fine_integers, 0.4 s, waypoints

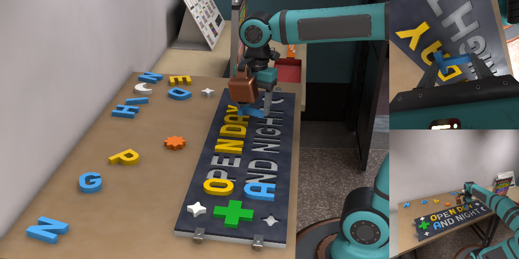R 396 -87 77, 1 1 -100, -92 40 0, 69. Base. Camera 419 1253 718, 9 -88 -47, -99 -10 0
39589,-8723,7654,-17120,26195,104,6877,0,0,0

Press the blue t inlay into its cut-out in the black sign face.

34544,-18331,5835,-20871,23513,83,5887,3,0,-1
